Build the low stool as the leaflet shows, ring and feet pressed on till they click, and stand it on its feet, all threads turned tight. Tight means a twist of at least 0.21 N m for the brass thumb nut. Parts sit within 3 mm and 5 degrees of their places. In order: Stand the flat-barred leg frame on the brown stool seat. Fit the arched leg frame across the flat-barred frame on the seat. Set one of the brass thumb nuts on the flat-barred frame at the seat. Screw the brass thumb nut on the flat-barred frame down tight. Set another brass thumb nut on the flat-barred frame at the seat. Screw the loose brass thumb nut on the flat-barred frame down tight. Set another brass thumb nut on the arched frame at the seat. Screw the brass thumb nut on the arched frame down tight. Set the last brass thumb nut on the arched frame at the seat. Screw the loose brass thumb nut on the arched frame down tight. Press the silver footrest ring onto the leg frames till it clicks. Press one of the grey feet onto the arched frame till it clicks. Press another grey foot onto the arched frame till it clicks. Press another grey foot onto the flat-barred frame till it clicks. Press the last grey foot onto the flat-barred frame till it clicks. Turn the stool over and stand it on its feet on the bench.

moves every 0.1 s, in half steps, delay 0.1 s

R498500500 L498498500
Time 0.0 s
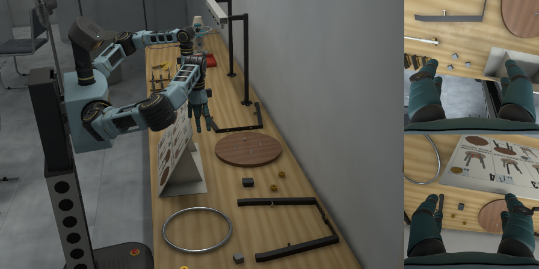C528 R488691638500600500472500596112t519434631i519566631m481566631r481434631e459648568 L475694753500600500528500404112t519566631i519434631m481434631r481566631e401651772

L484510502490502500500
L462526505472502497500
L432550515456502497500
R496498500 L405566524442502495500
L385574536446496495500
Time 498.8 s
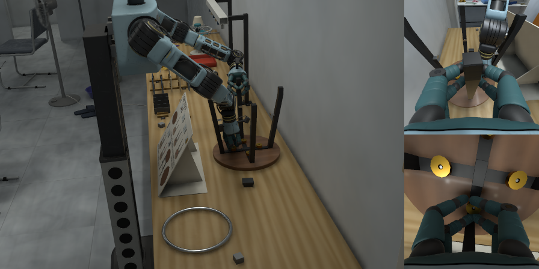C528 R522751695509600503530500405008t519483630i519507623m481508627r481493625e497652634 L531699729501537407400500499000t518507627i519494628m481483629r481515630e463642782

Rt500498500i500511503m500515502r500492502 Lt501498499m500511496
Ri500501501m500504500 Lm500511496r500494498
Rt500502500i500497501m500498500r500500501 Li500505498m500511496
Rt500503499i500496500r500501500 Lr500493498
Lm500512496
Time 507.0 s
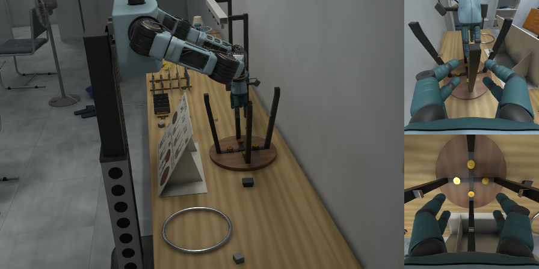C528 R529706695500600500512500401098t519441633i519556634m481556634r481444634e512634622 L529694741495534406400500505043t518530631i519470631m481471631r481530631e464640782

Ri500504499r500496499
hold
R487486489502508504500t500511500i500488500m500488500r500512500
R465462478509518509500t500512500i500488500
R441434462518532514500t500511500i500489500m500488500r500511500
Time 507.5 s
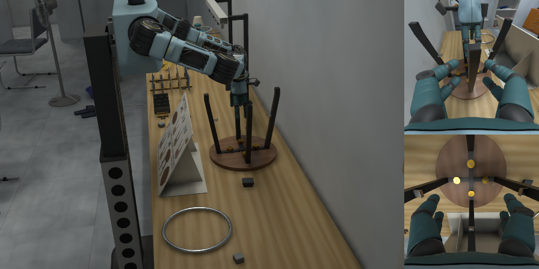C528 R528705694500600500510500401104t519440632i519561632m481560632r481439632e512634621 L529694741495534406400500505043t518530631i519470631m481471631r481530631e464640782

R420412447522544520500t500510499i500490499m500490499r500510499
R408398432525552525500t500511499i500489500m500489499r500511499
R404394418526558531500t500511495i500489496m500489494r500511495
R411400403524562536500t500513486i500488488m500487487r500513487
R419410388521564540500t500516483i500485484m500483483r500517483
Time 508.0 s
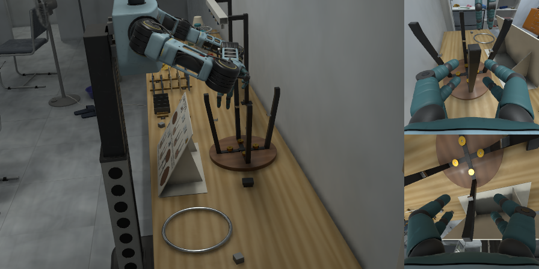C528 R513688683488598519478516404070t519458629i519544630m481543629r481456629e510633600 L529694740495534406400500505043t518530631i519470631m481471631r481530631e464640782

R435430370515566545500t500513485i500485484m500486485r500514485
R454456354507566547500t500510490i500488488m500490489r500511489
R474488344497562547500t500508494i500491491m500492492r500508492
R496516341489556544500t500501500i500499499m500499499r500501499
R513540346482550538500t500502499i500495498m500495498r500505498
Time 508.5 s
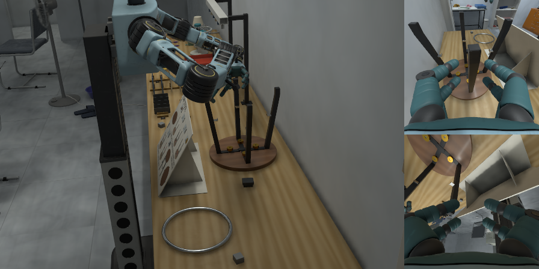C528 R502677657474590535434510425033t519476610i519526611m481525610r481475611e493627568 L529694740495534406400500505043t518530631i519470631m481471631r481530631e464640782

R526558352477546531500t500502499i500498498m500497499r500503499
R533574360475542525500t500502498i500499498m500498498r500502498
R537584365472538519500i500499498m500499499r500501498
R537592367470536515500i500499499r500501499
R536596371469534510500i500498500
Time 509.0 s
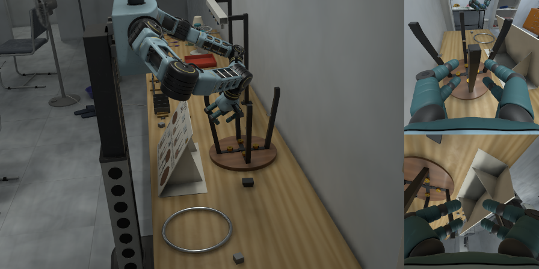C528 R508690629466589531415485449030t519478609i519524609m481523609r481477609e479619556 L529694740495534406400500505043t518530631i519470631m481471631r481530631e464640782

R532600376466532506500
R533604378466532500500
R529606380468532498500
R525610380469532493500
R519612381469532489500
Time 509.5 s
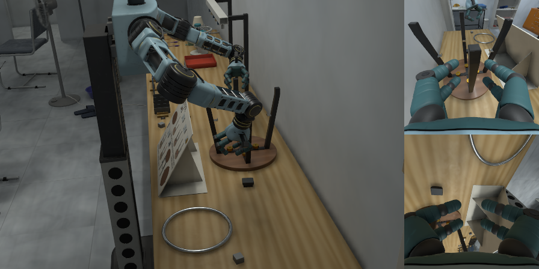C528 R515710604468593519407474474028t519477609i519522609m481523609r481478609e477621556 L529694740495534406400500505043t518530631i519470631m481471631r481530631e464640782

R513612382470532485500
R507612381472532481500
R501614383475532477500
R493614382477532474500
R485614383481534472500
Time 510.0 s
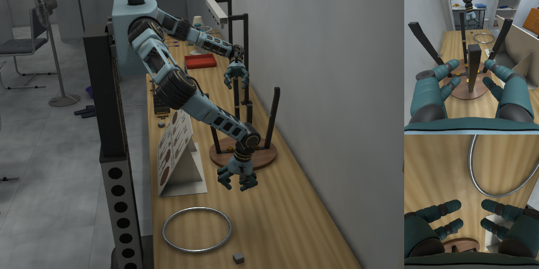C528 R518733580481598508402481500028t519477609i519522609m481523609r481478609e476626557 L529694740495534406400500505043t518530631i519470631m481471631r481530631e464640782

R479606388485534472500
R475596398487530473500
R479572420489524477500
R485544451
hold
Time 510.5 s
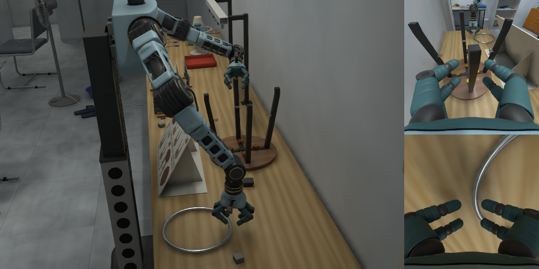C528 R515752560498600501402498521028t519477609i519522609m481523609r481478609e474633559 L529694740495534406400500505043t518530631i519470631m481471631r481530631e464640782

hold
hold
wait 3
R498500502
R498500504
hold
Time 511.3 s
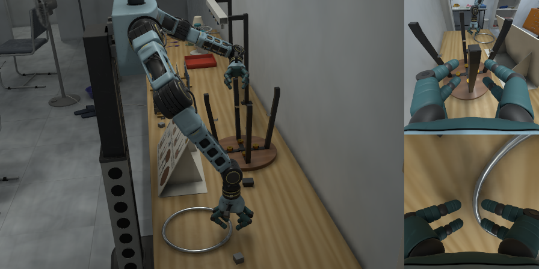C528 R514754559500600500403500523028t519477609i519522609m481523609r481478609e473634559 L529694740495534406400500505043t518530631i519470631m481471631r481530631e465640782

hold
hold
R496510500
R494524499
R492536499502498500500
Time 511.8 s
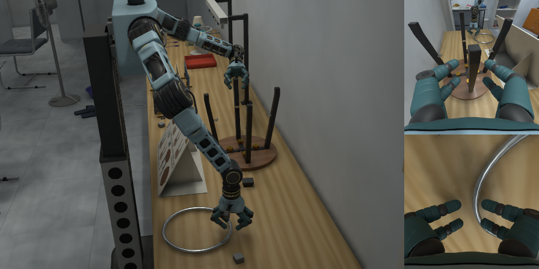C528 R514755559500600500403500523028t519477609i519522609m481523609r481478609e473635559 L529694740495534406400500505043t518530631i519470631m481471631r481530631e465640782

R492542499
R492536499
R494528499
R496516500
hold
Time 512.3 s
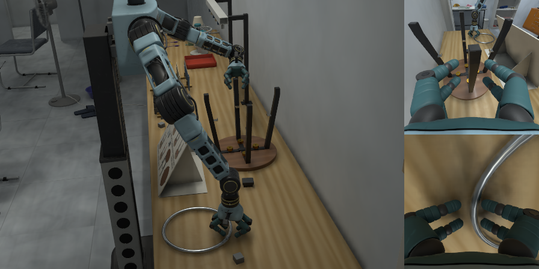C528 R513762559500600501402500522028t519477609i519522609m481523609r481478609e474641563 L529694740495534406400500505043t518530631i519470631m481471631r481530631e464640782

hold
hold
Rt500505500i500495500m500495500r500505500
hold
Ri500495500m500495500
Rt500505500i500500499m500495500r500505500
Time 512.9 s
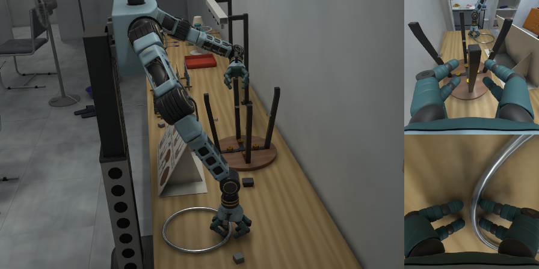C528 R513763559500600501402500522021t519482609i519519610m481519609r481482609e474642564 L529694740495534406400500505043t518530631i519470631m481471631r481530631e465640782

Rt500505500m500495500r500505500
Rt500505500m500495500r500505500
Rt500505500i500501500m500500499r500505500
Rt500505500m500501499r500505500
Rt500505500r500500501
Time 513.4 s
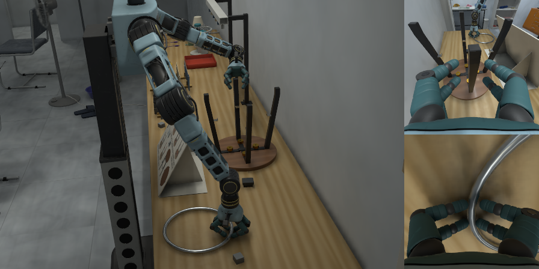C528 R513763559500600501402500522015t519488609i519519609m481515609r481488609e474642564 L529694740495534406400500505043t518530631i519470631m481471631r481530631e465640782

Rt500503498i500493497m500492496r500505496
R498500500t500509491i500481486m500480484r500516485
Rt500515483i500474473m500473471r500524472
R498502500t500515483i500477475m500475471r500523473
Rm500475471
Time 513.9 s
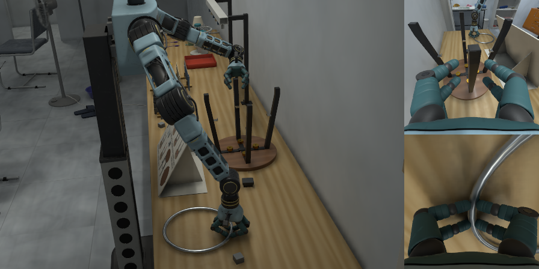C528 R513763559500600501402500522006t519492607i519514606m481512607r481491607e474642564 L529694740495534406400500505043t518530631i519470631m481471631r481530631e464640782

hold
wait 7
R498494500 L492466499502510484500t500495500i500505500m500504500r500495500
R498486500 L488432499502522468500
R498476500 L480398498505534451500t500495500i500505500m500504500r500495500
R498462500 L476382499505542441500t500494500i500505500m500504500r500495500
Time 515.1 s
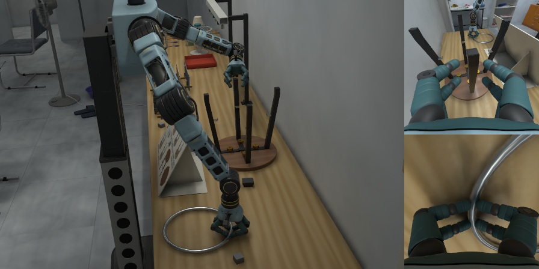C528 R513763559500600501402500522006t519492607i519514606m481512608r481491607e474642564 L529692740494535407400503507039t518528631i519472631m481472631r481528631e463638784

R498438502 L472382499507548435500t500494500i500505500m500504500r500495500
R498416500m500475469r500523474 L468392502509550433500t500494500i500505500m500504500r500495500
R498406500 L468410502509552433500t500494500i500505500m500504500r500495500
R500408504i500477474m500475467r500522475 L466428502509554435500t500494500i500505500m500504500r500495500
R514418517508496503500 L466448500507556437500t500494500i500505500m500504500r500495500
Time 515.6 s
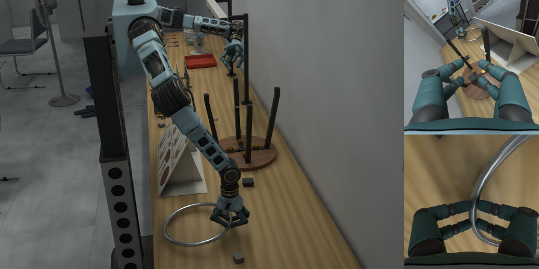C528 R513751558501600500402501522006t518492606i519514607m481513609r481492606e472631557 L524669740483546413420545540022t518518631i519480631m481478631r481520631e458629792

R529426529517492506500 L464464500507558437500t500494500i500505500m500504501r500495500
R547426545525488509500 L464484500507560439500t500494500i500505500m500504501r500495500
R561422558531484511500 L464500500507562441500t500494500i500505500m500504500r500495500
R565416563533484510500 L464516500508562443500t500494500i500505500m500506500r500495500
R568412567535484510500 L462530500508564445500t500495500i500505500m500506500r500495500
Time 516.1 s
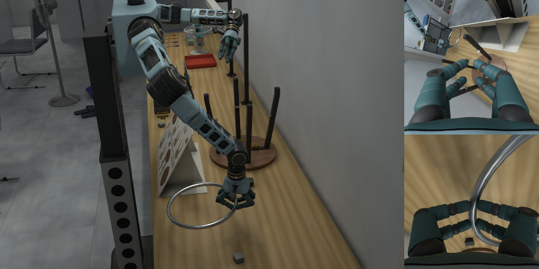C528 R520735564498599510401496517006t518492606i519514607m481513609r481492606e471623554 L517663740474561425467567566006t518509631i519487631m481484631r481513631e456625795

R568410569533484510500 L462542500508566447500i500505500m500505500r500495500
R568410569534486512500 L462552500508568449500i500505500m500506500r500495500
R566410569530488513500t500515485m500475466r500522476 L462558500507570451500i500506500m500506500r500495500
R564410569528492515500 L464564498507572453500m500506500
R562410572524494515500 L464566498507572455500t500497499i500505498m500503499r500497499
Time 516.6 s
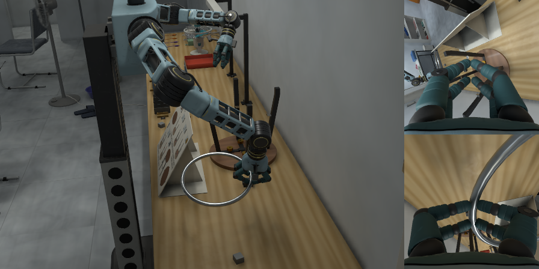C528 R533718578489594531401487504006t518492606i519514607m481513609r481492606e476623556 L510672740468575442525565572000t518505632i519492632m481491631r481507631e454625795

R561408574522496516500 L463566496507574457500t500496498i500505497m500503498r500496498
R557408576518500516500 L463564496505574459500t500497498r500497498
R553410579514502519500 L465562496505574459500t500496498i500506497m500504498r500496498
R548410583508506519500 L467558496506576461500t500496498i500507497m500505498r500495498
R544412586500510522500 L469552493508576461500
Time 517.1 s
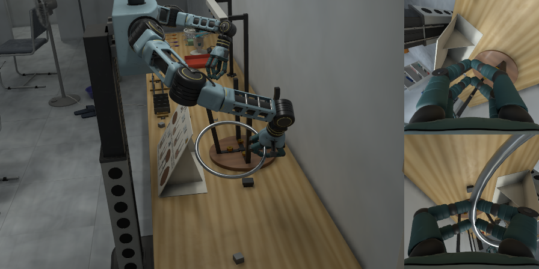C528 R546700593479587544403477500006t518492606i519514607m481513609r481492606e485626562 L503685740468587462574548548000t518505631i519493632m481492631r481506631e452627795

R537414593493516523500t500515486m500475465 L469544493508576463500m500505498
R529418599486522522500 L471536491508576463500r500495498
R520426608478528521500 L471526491510576463500t500497498i500506497
R513434613472530519500 L473518491510576465500
R505448620466532518500 L473508489512576464500
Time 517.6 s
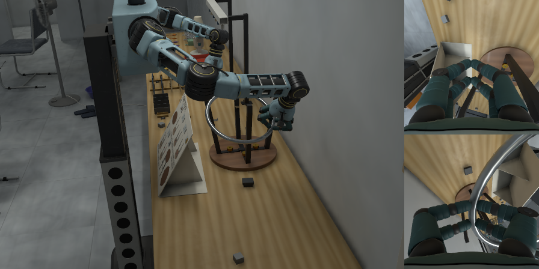C528 R553684611472586543408464512006t518492606i519514607m481513609r481492607e495625569 L498694739478596482597523503000t518505631i519493631m481493631r481505631e450628795

R500460625463532514500e555488558 L475500489514576466500
R497474631463530508500 L479494490515570468500i500505498
R495482633464526502500 L481490490513560472500
R495490633468522498500i500477473m500475464r500522477 L487490493508540481500t500497499
R497496631471518495500 Lr500496498
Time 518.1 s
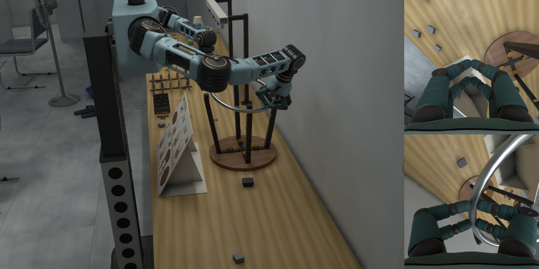C528 R554677636472592526416463540006t518492606i519514607m481513609r481492607e505623580 L494695737496600498590503456000t518505631i519493631m481493631r481505631e448628796

R501500631477512493500
R503504631481506490500
R505506630487502487500 Lt500497499i500504498m500504498
R508508628490498485500
R507508618492496485500 Lt500498498
